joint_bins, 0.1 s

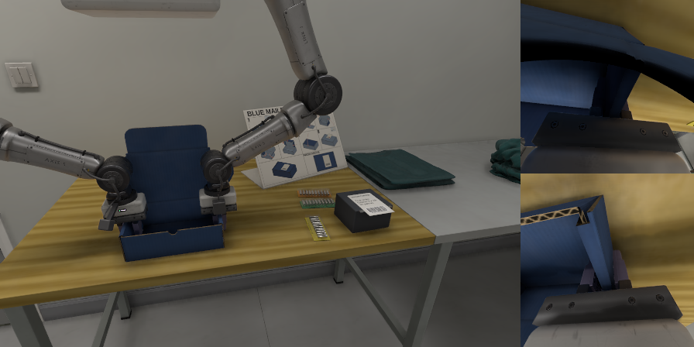R joints 9 31 -97 96 6 -62 -88, 76 -114 31, -1 5 -100, 2 -100 -5, 19. L joints -1 30 -84 95 3 -65 -96, 74 117 27, 0 0 -100, -1 100 0, 9. Torso joints 648. Base. Camera 775 89 480, -90 19 -40, 21 98 -1

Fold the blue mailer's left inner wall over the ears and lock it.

128 128 128 129 128 127 128 29 128 128 128 128 128 128 128 19 128 128 128 128
